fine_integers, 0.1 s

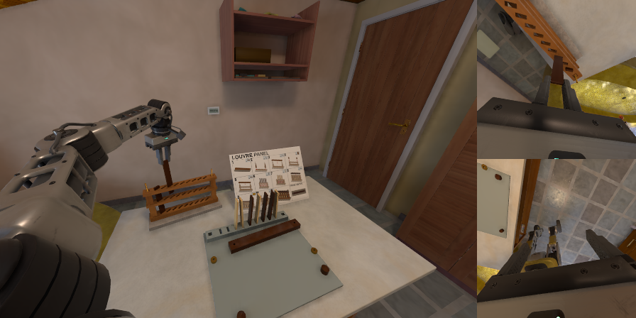R 320 -220 411, 0 0 -100, 0 -100 0, 110. L 382 675 301, -3 17 -98, -98 -18 -1, 24. Base. Head 39 25. Camera 112 58 584, 70 57 -42, 63 -78 0
32010,-21977,41132,-31401,-3,-2,11000,38234,67456,30109,-23149,19368,1979,2353,0,0,0,6807,4349

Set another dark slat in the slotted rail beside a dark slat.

32013,-21989,41127,-31400,-2,-2,11000,38233,67456,28209,-23152,19365,1965,1667,-1,0,-2,6805,4350
